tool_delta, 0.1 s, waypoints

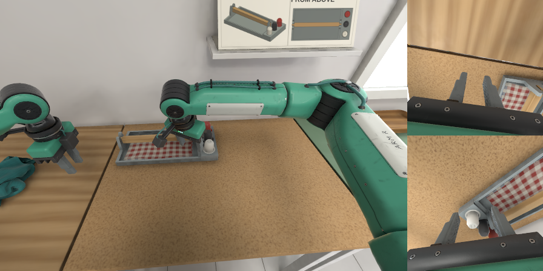R -41 407 407, 11 97 24, -90 0 44, 58. L -383 403 318, 0 100 0, -7 0 100, 30. Base. Head -5 42. Camera 553, 0 67 74, 100 0 0

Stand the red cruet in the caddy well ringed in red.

R528495485501500500500 L500501499500500499500 B500500500 E499500
